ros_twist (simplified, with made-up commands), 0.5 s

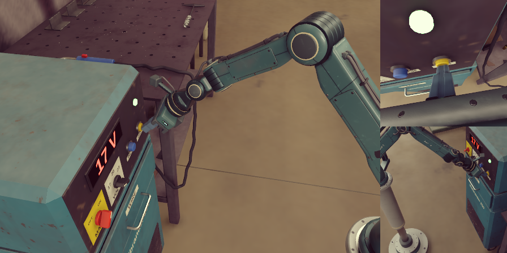R 653 25 952, 64 29 -71, 41 -91 0, 0. Camera 148 491 1554, 45 -60 -67, -81 -59 -2

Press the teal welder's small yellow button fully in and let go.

twist: {linear: {x: -0.012, y: -0.006, z: 0.000}, angular: {x: 0.00, y: 0.01, z: 0.00}}
gripper: {position: 0.000}
